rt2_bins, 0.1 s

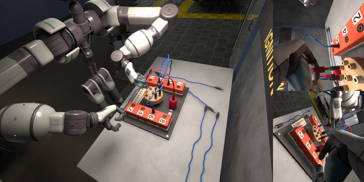R 471 -334 192, 48 17 -86, -10 98 15, 6, tips 24 39 133, 26 77 135, 8 54 93. L 473 -26 212, 72 38 -58, -54 84 -11, 0, tips 21 -45 131, 27 -72 134, 9 -56 79. Base. Camera 799 -596 807, -43 57 -70, 87 48 -14

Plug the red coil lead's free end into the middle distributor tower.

0 128 128 128 128 128 128 243 128 128 128 128 128 128 128 128 128 133 134 123 130 117 123 255 128 128 128 128 128 128 128 128 128 128 128 128
